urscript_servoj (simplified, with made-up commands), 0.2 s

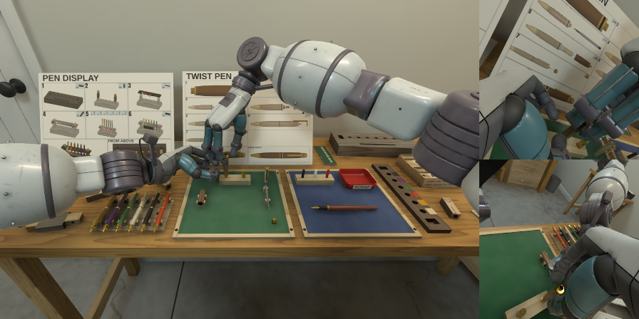R joints 127 19 -83 65 124 -91 -81, 809 35 95, 1 1 -100, -62 78 0, 20, tips 21 38 154, 34 78 155, 9 78 155. L joints 125 55 -104 109 37 -13 130, 809 61 45, 7 -91 -41, -99 -13 10, 13, tips 24 -34 134, 26 -81 136, 8 -54 93. Torso joints 275. Base. Head 0 32. Camera 269 0 419, 84 0 -53, 0 -100 0
right: servoj([2.2223, 0.3282, -1.4540, 1.1288, 2.1700, -1.5804, -1.4054])
right: rq_move(212)
right: set_thumb([0.021, 0.038, 0.154])
right: set_index([0.034, 0.078, 0.155])
right: set_middle([0.009, 0.078, 0.155])
left: servoj([2.1798, 0.9670, -1.8172, 1.9103, 0.6508, -0.2222, 2.2647])
left: rq_move(227)
left: set_thumb([0.024, -0.034, 0.134])
left: set_index([0.026, -0.081, 0.136])
left: set_middle([0.008, -0.054, 0.093])
set_torso([0.275])
set_base([0.000, 0.000, 0.0000])
set_head([0.0035, 0.5642])

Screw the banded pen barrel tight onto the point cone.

right: servoj([2.2323, 0.2402, -1.4700, 1.0018, 2.1833, -1.7680, -1.6564])
right: rq_move(211)
right: set_middle([0.009, 0.079, 0.155])
left: servoj([2.1761, 0.9658, -1.8152, 1.9098, 0.6481, -0.2236, 2.2656])
left: rq_move(226)
left: set_middle([0.008, -0.054, 0.092])
set_torso([0.276])
set_base([0.000, 0.000, -0.0002])
set_head([0.0031, 0.5654])
